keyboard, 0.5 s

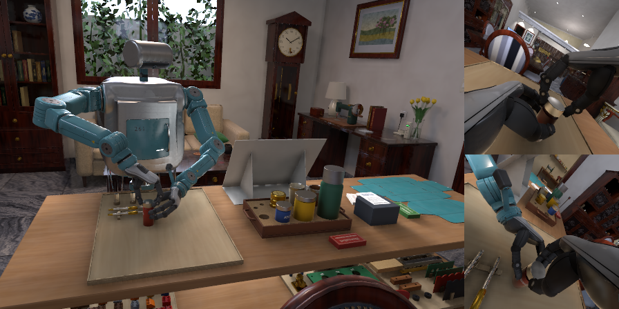R -257 475 1011, 0 100 -1, 100 0 -7, 32, tips 15 24 124, 24 71 125, 6 70 125. L -251 512 1017, -78 31 -55, -58 0 82, 31, tips 16 -24 124, 24 -69 125, 6 -70 126. Base. Camera 1391, 2 28 96, 100 -6 0

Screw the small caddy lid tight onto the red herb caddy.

R> a1 f1 w1 e36 x16 thumb 0 7 -2 index 0 -5 -1 middle -1 -5 -2 L> x15
